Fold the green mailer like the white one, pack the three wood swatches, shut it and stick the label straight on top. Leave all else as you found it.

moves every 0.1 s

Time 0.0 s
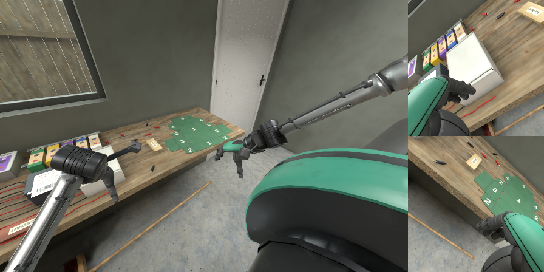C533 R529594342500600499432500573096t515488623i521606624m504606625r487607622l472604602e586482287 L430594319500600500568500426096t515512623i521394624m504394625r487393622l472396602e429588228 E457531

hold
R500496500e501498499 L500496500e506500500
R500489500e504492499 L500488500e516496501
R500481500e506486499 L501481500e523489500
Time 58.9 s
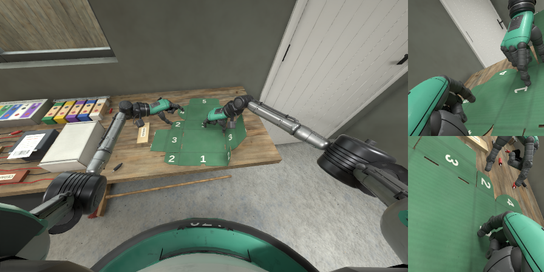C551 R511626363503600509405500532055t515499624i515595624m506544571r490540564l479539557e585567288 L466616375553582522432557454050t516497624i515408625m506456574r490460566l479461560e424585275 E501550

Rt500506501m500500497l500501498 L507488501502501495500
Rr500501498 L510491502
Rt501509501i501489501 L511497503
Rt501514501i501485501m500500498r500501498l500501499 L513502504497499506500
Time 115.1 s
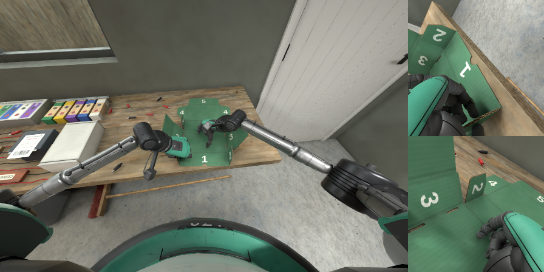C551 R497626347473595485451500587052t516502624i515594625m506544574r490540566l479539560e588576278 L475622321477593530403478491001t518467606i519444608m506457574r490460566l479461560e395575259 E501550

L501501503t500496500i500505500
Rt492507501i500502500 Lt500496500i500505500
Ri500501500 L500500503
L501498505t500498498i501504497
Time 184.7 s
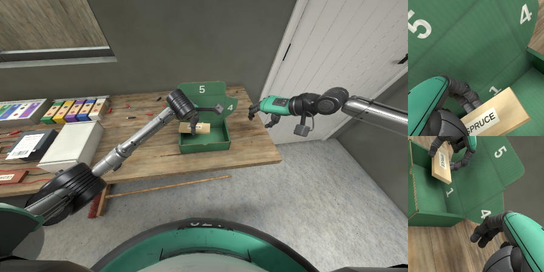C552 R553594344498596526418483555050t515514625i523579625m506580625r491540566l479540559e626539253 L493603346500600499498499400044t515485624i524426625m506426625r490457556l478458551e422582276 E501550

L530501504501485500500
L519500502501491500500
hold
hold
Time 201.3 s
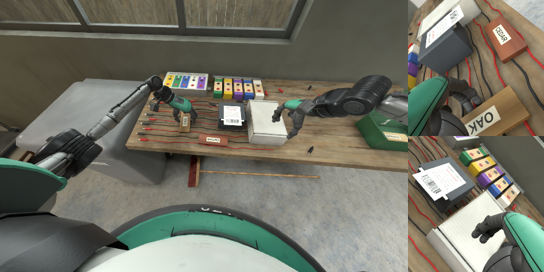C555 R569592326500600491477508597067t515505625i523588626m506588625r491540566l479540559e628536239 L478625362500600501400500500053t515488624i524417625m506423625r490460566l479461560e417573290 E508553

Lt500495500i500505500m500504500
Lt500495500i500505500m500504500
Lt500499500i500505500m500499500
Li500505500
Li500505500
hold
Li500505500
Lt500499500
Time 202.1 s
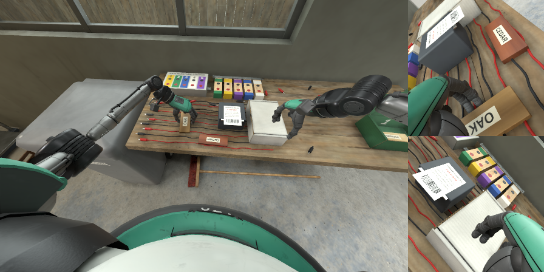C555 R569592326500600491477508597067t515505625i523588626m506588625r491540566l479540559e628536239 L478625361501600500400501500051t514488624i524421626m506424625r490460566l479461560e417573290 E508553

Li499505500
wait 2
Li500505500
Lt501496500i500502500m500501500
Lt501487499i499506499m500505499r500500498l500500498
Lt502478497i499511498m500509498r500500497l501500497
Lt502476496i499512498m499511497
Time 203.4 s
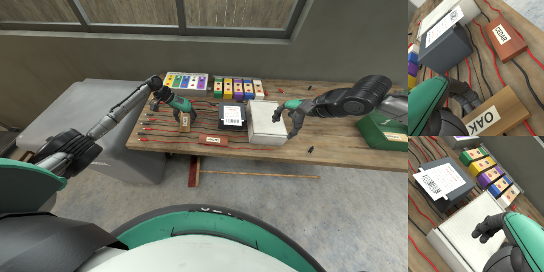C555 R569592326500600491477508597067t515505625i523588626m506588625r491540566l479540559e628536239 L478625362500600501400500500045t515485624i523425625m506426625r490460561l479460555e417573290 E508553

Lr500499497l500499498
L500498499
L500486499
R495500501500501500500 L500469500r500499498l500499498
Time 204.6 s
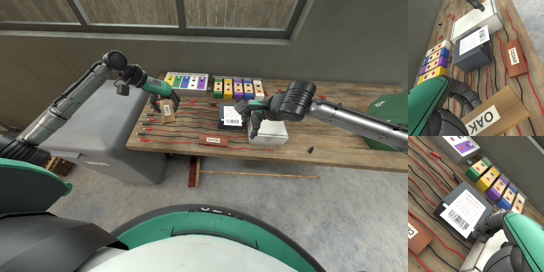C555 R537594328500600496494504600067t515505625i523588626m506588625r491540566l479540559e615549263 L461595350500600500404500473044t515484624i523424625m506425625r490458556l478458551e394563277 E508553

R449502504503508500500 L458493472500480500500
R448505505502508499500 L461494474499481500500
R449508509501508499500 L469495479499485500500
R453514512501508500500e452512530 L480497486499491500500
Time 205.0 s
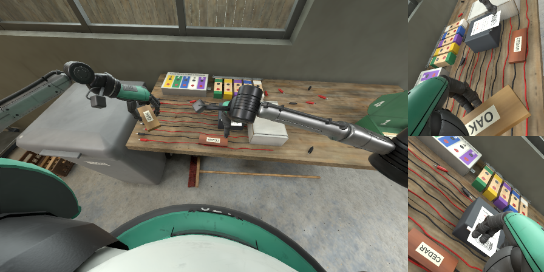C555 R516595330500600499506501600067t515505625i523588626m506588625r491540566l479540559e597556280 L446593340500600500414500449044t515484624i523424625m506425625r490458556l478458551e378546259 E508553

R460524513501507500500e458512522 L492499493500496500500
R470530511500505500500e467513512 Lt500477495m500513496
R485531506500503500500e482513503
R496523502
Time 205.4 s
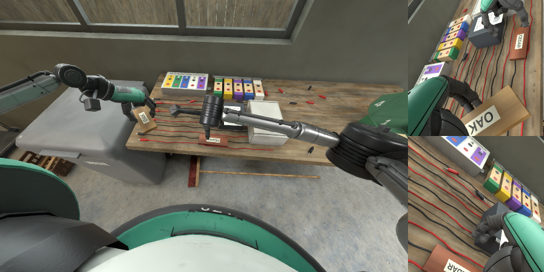C555 R503606334501600499513501599067t515505625i523588626m506588625r491540566l479540559e584560285 L444592338500600500416500446044t514484624i523425625m506425625r490458556l478458551e376539257 E508553

R501513499
L500499499
hold
hold
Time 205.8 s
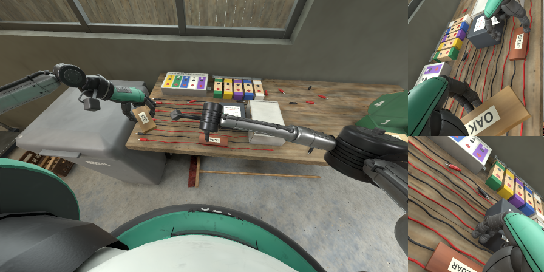C555 R503609334500600500513500599067t515505625i523588626m506588625r491540566l479540559e583562285 L443592338500600500416500446044t514484624i523425625m506425625r490458556l478458551e376539257 E508553

R499513500500499500500
R498527499500497500500
R497536499
R498535500500498500500
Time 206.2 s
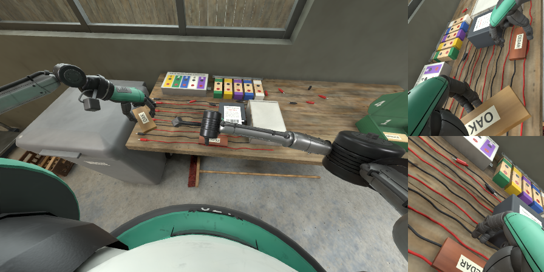C555 R502618334500600500511500599067t515505625i523588626m506588625r491540566l479540559e583565283 L443592338500600500416500446044t514484624i523425625m506425625r490458556l478458551e376539257 E508553

R499528499e498507496
R500519499
R500508500
hold
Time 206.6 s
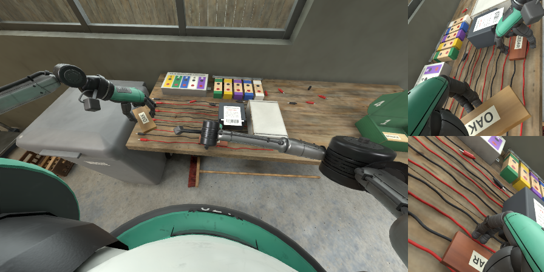C555 R502625334500600501510499599066t515505625i523587626m506587625r491540566l479540559e582567282 L443592338500600500416500446044t514484624i523425625m506425625r490458556l478458551e376539257 E508553

Ri501502499m501501500
hold
Rt500499500
R501506499t500504500i500494500m501495501
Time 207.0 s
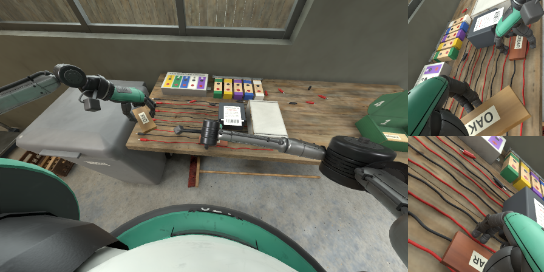C555 R502625334500600500510500599068t515505624i524589625m506587624r491540566l479540559e582567282 L443592338500600500416500446044t514484624i523425625m506425625r490458556l478458551e376539257 E508553

hold
Ri500493501m500495501
Rt500505500i500494501
Rt500505500i500495500m500495500
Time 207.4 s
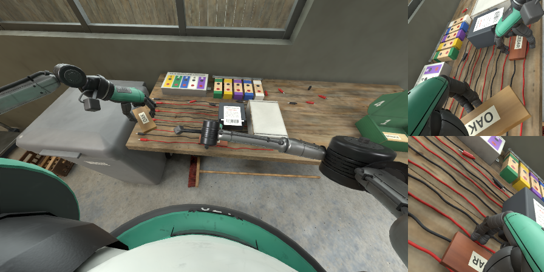C555 R502625334500600501510499599062t515507624i524583626m506585625r491540566l479540559e582567282 L443592338500600500416500446044t514484624i523425625m506425625r490458556l478458551e376539257 E508553

Rt500505500m500495500
Rt500505500m500495500
Rt500505500i500495500m500495500
Ri500495500
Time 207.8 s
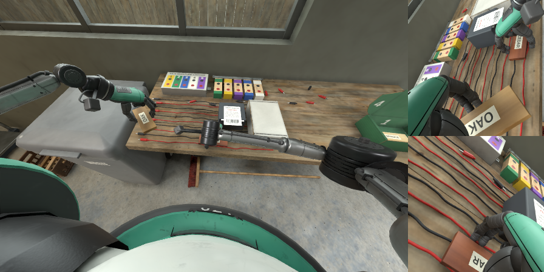C555 R502625334500600501510499600058t515508624i524581625m506581625r491540566l479540559e582567282 L443592338500600500416500446044t514484624i523425625m506425625r490458556l478458551e376539257 E508553

Rt500506500m500495500
Ri500495500m500495500
Rt500506500
Rm500496500
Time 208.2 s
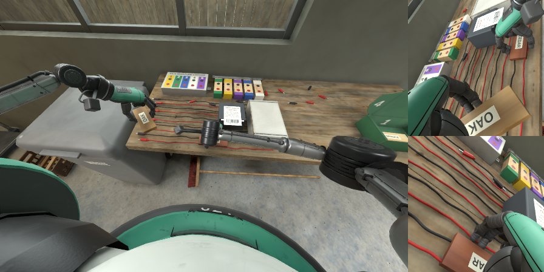C555 R502625334500600501510499599054t515510624i524581625m506576625r491540566l479540559e582567282 L443592338500600500416500446044t514484624i523425625m506425625r490458556l478458551e376539257 E508553

Rt500506500i500499500m500496500
Rm500496500
Rt500506500m500496500
Rt501505500i500498500m500499500
Rt501514499i499493500m500495499r500501498l500500498
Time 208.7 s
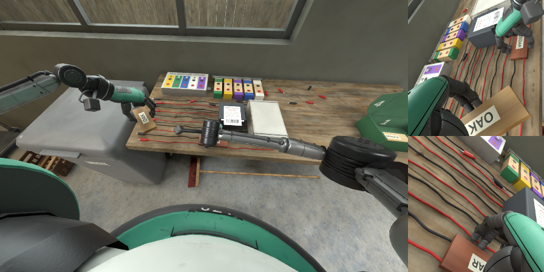C555 R502625334500600501510499600052t515511624i524581625m506574625r491540566l479540559e582567282 L443592338500600500416500446044t514484624i523425625m506425625r490458556l478458551e376539257 E508553

R501506499499500500500t502522497i499489499m500491498r500500497
Rt502525496i499487498m500490497l501500497 Lt502476495
Rt501524496i499487498m500487496r499500497
R501506499t501525496i500492499m500485496r500500497l501500498
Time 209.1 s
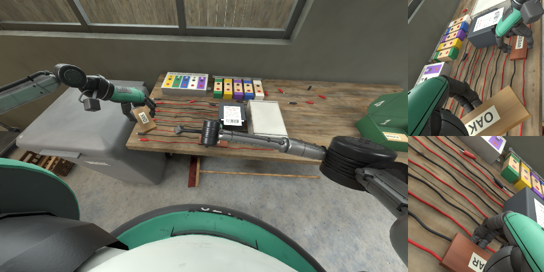C555 R502625334500600501510499600045t515514624i523575625m506574625r491540563l479540557e582567282 L443592338500600500416500446044t514484624i523425625m506425625r490458556l478458551e376539257 E508553

Ri500493499l500500498
Rr500500497l500500498
hold
Rr500501497l500501498
R500499498
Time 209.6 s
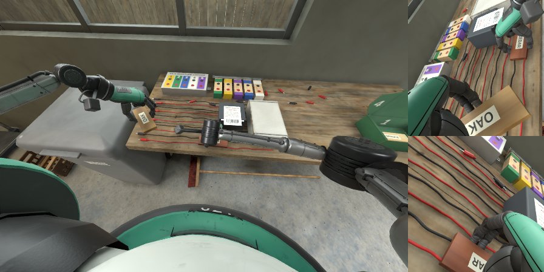C555 R502625334500600500510500600045t515515624i524575625m507574625r490540559l479540554e582567282 L443592338500600500416500446044t514484624i523425625m506425625r490458556l478458551e376539257 E508553

R500487496
R499470495r499501499l500501498
R499454493e505485507
R500448490e505482508
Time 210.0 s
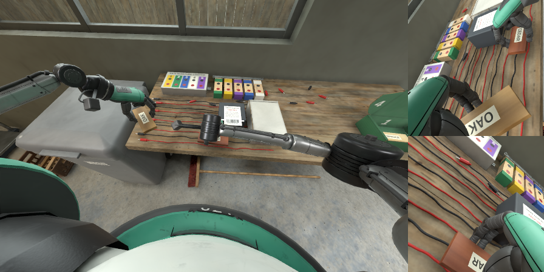C555 R502615332500600500510500599044t515515624i524575625m507574625r490541557l478541551e583564283 L443592338500600500416500446044t514484624i523425625m506425625r490458556l478458551e376539257 E508553

R502446489t500524495m499484495r500501499e506482508
R513453488e513484502
R529465488500501500500e526486493
R538477489500502500500
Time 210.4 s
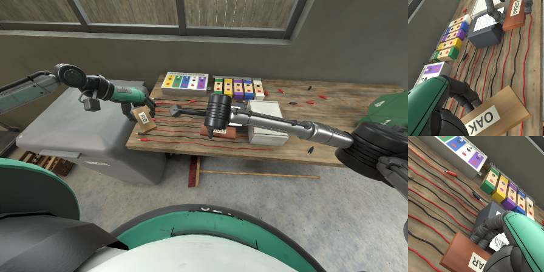C555 R505598328500600500510500599044t515515624i524575625m506574625r490542556l478541551e590558284 L443592338500600500416500446044t514484624i523425625m506425625r490458556l478458551e376539257 E508553

R535487491499502500500
R524493494
hold
R502499499500500499500
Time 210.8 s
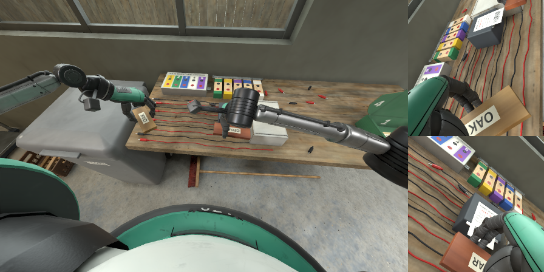C555 R517593325499600500512500599044t515515624i524575625m506574625r490542556l478541551e598556279 L443592338500600500416500446044t514484624i523425625m506425625r490458556l478458551e376539257 E508553

hold
hold
R500500500
B500497500
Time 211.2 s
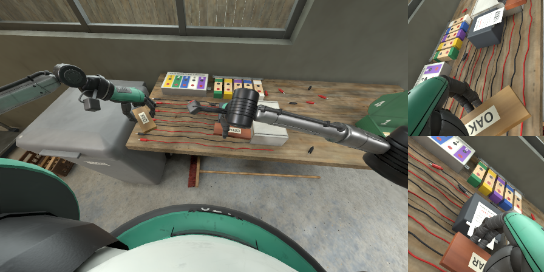C555 R517593325500600500512500599044t515515624i524575625m506574625r490542556l478541551e598556279 L443592338500600500416500446044t514484624i523425625m506425625r490458556l478458551e376539257 E508553

B501492500
B501486500
Li500509498m499514495 B502481500
B502475500
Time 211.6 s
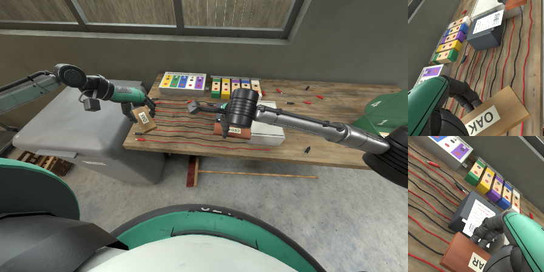C555 R517593325500600500512500599044t515515624i524575625m506574625r490542556l478541551e599555279 L444592338500600500416500446044t514484624i523425625m506425625r490458556l478458551e377539257 E508553

B503469500
B504464500
B505459500
B505454500
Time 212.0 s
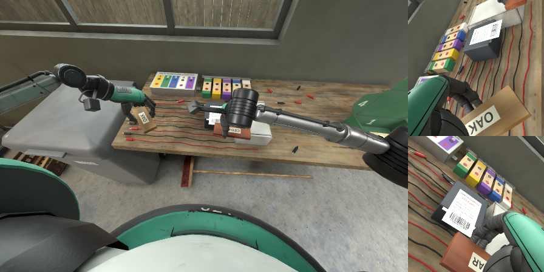C555 R517593325500600500512500599044t515515624i524575625m506574625r490542556l478541551e601556279 L444592338500600500416500446044t514484624i524425625m506425625r490458556l478458551e379539257 E508553

B505450500
B505446500
B505442500
B506438500
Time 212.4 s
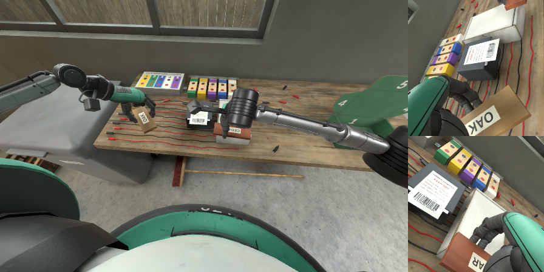C555 R517593325500600500512500599044t515515624i524575625m506574625r490542556l478541551e598556279 L444592338500600500416500446044t514484624i524425625m506425625r490458556l478458551e376539257 E508553

L501499500 B507435500
B507432500
B507429500
B507428500
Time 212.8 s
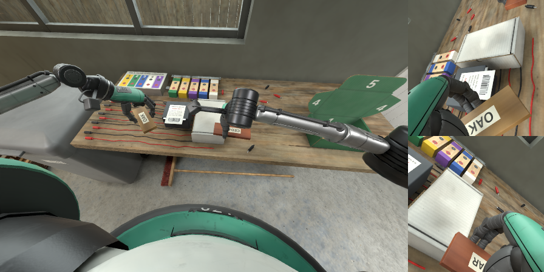C555 R517593325500600500512500599044t515515624i524575625m506574625r490542556l478541551e598556279 L443592338500600500416500446044t514484624i524425625m506425625r490458556l478458551e376539256 E508553

B507426500
B507426500
B507425500
B507425500
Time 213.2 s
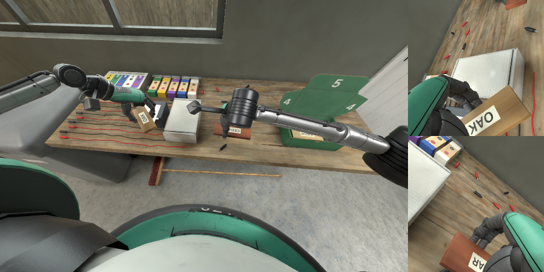C555 R517593325500600500512500599044t515515624i524575625m506574625r490542556l478541551e598556279 L443592338500600500416500446044t514484624i524425625m506425625r490458556l478458551e376539257 E508553

B507425500
B508426500
B508428500
B507430500
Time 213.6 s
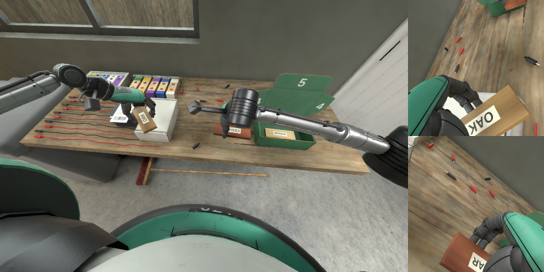C555 R517593325500600500512500599044t515515624i524575625m506574625r490542556l478541551e598556279 L443592338500600500416500446044t514484624i524425625m506425625r490458556l478458551e376539257 E508553

B506432500
B506434500
Rt499524495r500501499 B506437500
B506441500
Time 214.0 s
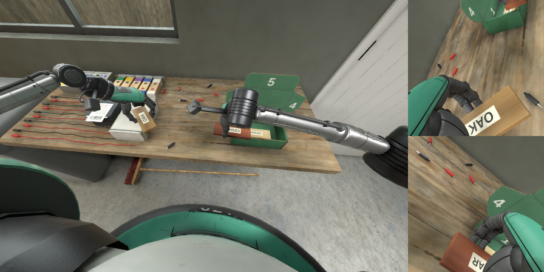C555 R517593325500600500512500599044t515515624i524575625m506574625r490542556l478541551e598556279 L443592338500600500416500446044t514484624i524425625m506425625r490458556l478458551e376539257 E508553

B506445500
B505449500
B505453500
B504458500
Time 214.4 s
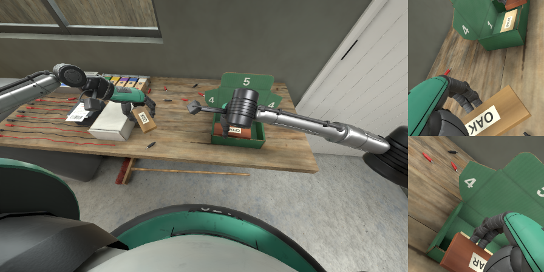C555 R517593325500600500512500599044t514515624i524575625m506574625r490543556l478541551e598556279 L443592338500600500416500446044t514484624i524425625m506425625r490458556l478458551e376539257 E508553

B504463500
B503469500
B503474500
B502480500
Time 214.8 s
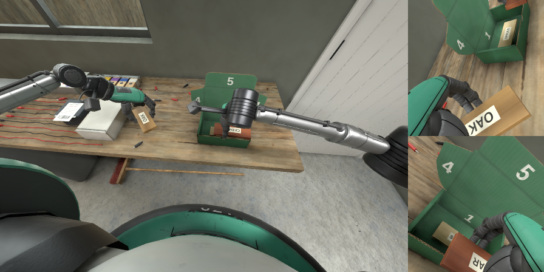C555 R517593325500600500512500599044t514515624i524575625m506574625r490543556l478541551e597556279 L443592338500600500416500446044t514484624i524425625m506425625r490458556l478458551e375539257 E508553

B501485500
B501491500
Rt502524495i500494499m499483494
hold
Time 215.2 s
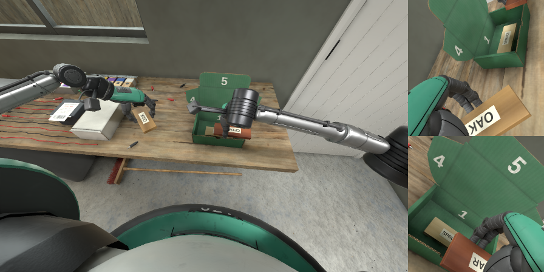C555 R517593325500600500512500599044t514515624i524575625m506574625r490543556l478541551e598556279 L443592338500600500416500446044t514484624i524425625m506425625r490458556l478458551e375539257 E508553

hold
hold
hold
hold
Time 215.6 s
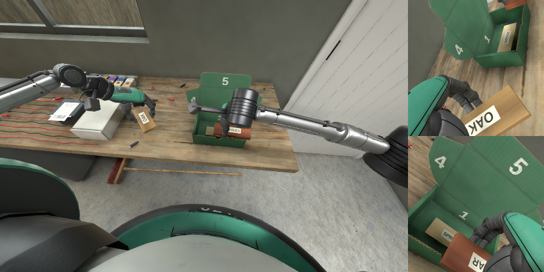C555 R517593325500600500512500599044t515515624i524575625m506574625r490543556l478541551e598556279 L443592338500600500416500446044t514484624i524425625m506425625r490458556l478458551e376539257 E508553

R497501511
R492504523500501500500
R487506535
R485509541500501500500
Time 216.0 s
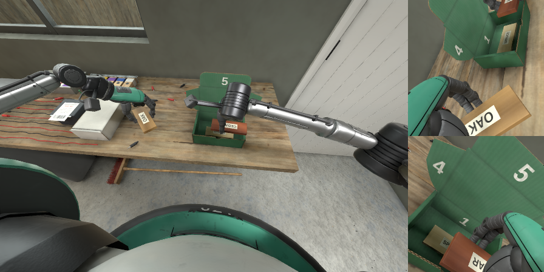C555 R515594331500600500513500599044t515515624i524575625m506574625r490543556l478541551e594556282 L443592338500600500416500446044t514484624i524425625m506425625r490458556l478458551e376539257 E508553

R487518538
R491529528501501501500e484507506
R496540515e491511499
R499545505e495514495
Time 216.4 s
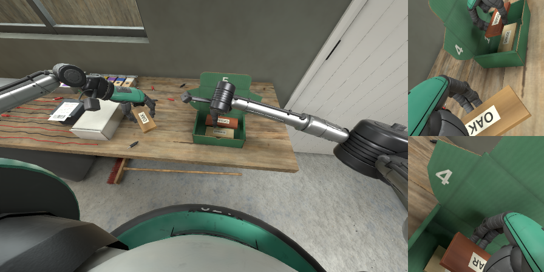C555 R510605345500600499514501599044t515515624i524575625m506574625r490543556l478541551e587558285 L443592338500600500416500446044t514484624i524425625m506425625r490458556l478458551e376539257 E508553

R500543500
R500536499
R501524499
R501515499
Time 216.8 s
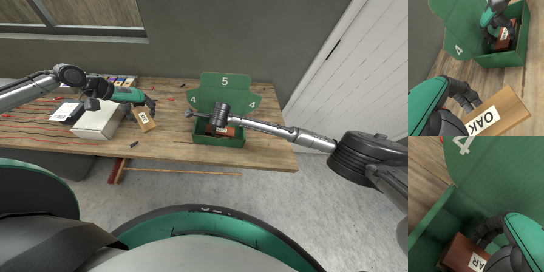C555 R510620345499600500514500599044t515515624i524575625m506574625r490543556l478541551e585564282 L443592338500600500416500446044t514484624i524425625m506425625r490458556l478458551e376539257 E508553

hold
R500502500
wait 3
Rt500512498i500497500m500492498
Rt500499500i500499500m500499500
Ri500501500m500501500
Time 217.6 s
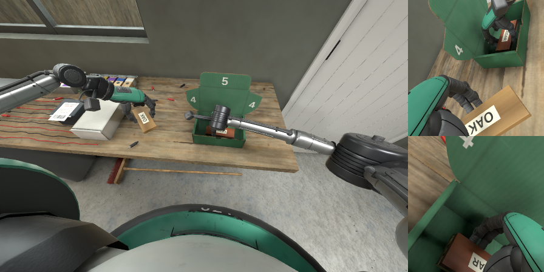C555 R510621345499600500514500599047t515513624i524575625m506574625r490543556l478541551e585565282 L443592338500600500416500446044t514484624i524425625m506425625r490458556l478458551e376539257 E508553

Rt500499500i500502500m500502500
Rt500499500i500503500m500502500
Rt500498500i500503500m500503500
Rt500495500i500505500m500507500r500499504l500500502
Rt500498500i500505500l500499503
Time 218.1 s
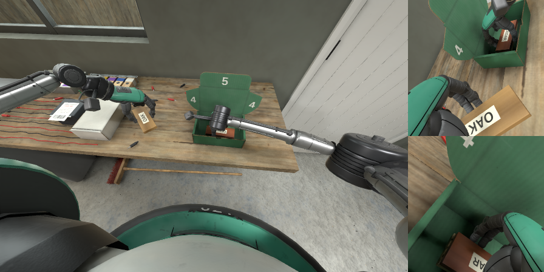C555 R510621345499600500514500599056t515509624i524580625m506581625r490542557l478541552e585565282 L443592338500600500416500446044t514484624i524425625m506425625r490458556l478458551e376539257 E508553

Rr500498507l501498506
hold
Rt500501500r500500504l500500503
Rr500500502l500500502
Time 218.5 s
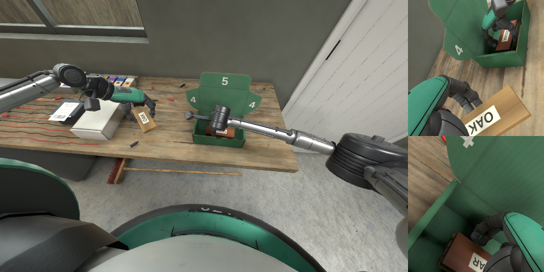C555 R510621345499600500514500599058t515510624i524583625m506583625r490541563l479540557e585565282 L443592338500600500416500446044t514484624i524425625m506425625r490458556l478458551e376539257 E508553

R500492500r500500502l500500502
R500480500
R501465498r500500502
R504455494r500499501l500500501e510482505
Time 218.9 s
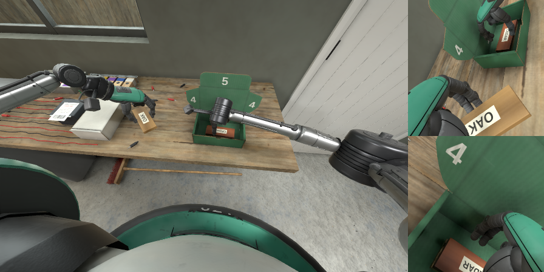C555 R510612344499600500514500599058t515510624i524583625m506583625r490541566l479540559e586563283 L443592338500600500416500446044t514484624i524425625m506425625r490458556l478458551e376539257 E508553

R512453487500499499500
R522457480500497499500
R531468478501493499500
R537482483503488498500
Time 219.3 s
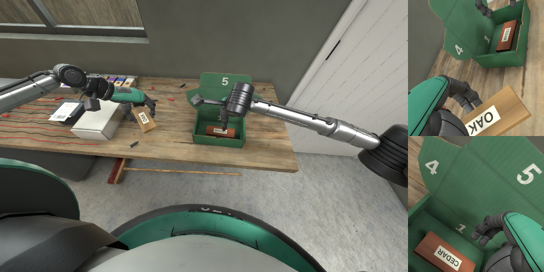C555 R520597337500600502508498600058t515510624i524583625m506583625r490540566l478539560e597556280 L443592338500600500416500446044t514484624i524425625m506425625r490458556l478458551e376539257 E508553

R540492488504484497500
R540496490504482496500 Lt500476495i499509499m500514495
R539497491504481497500e539480461 L506500500500498500500
R538497492505481497500 L517501501500493500500
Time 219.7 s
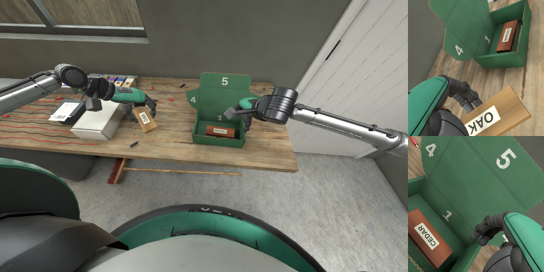C555 R536595334504600509482492598058t515510624i524583625m506583625r490540566l478540560e613550266 L445593338500600500417500444044t514484624i524425625m506425625r490458556l478458551e376540257 E508553

R539497492505482497500 L530502502500488500500
R539496492505482497500 L542502503500484500500
R539497492504482497500 L549502504500482500500
R539497492504482497500 L551502505500481500500
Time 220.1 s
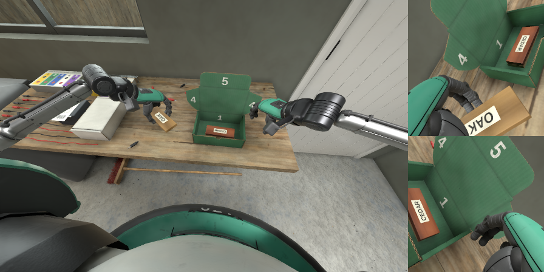C555 R552594331505598517457487589058t515510624i524583625m506583625r490540566l478540560e625541248 L462594339500600500431500427044t513484624i524425625m506425625r490458556l478458551e382555264 E508553

R539497492504482497500 L550503505500480500500
R539497492505482497500 L550503504501480500500
R535497493505484497500 L551503504501481500500
R528497495504487498500 L553504504501481500500
